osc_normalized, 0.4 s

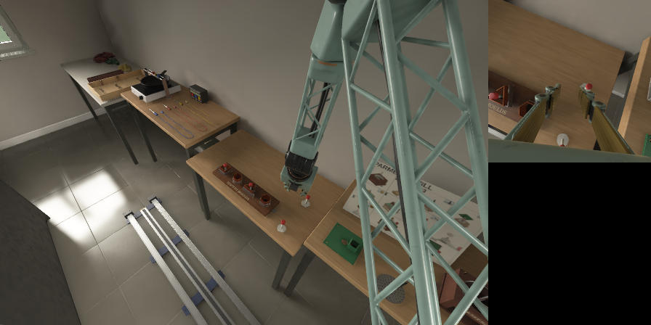R 695 139 124, 38 -9 -92, -23 -97 -1, 49. Base. Head 14 45. Camera 59 231 889, 69 18 -70, 25 -97 0

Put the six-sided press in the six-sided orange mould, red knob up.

[0.098, -0.364, -0.070, -0.004, 0.006, -0.149, 0.44, 0.000, 0.000, 0.000, 0.000, 0.000]
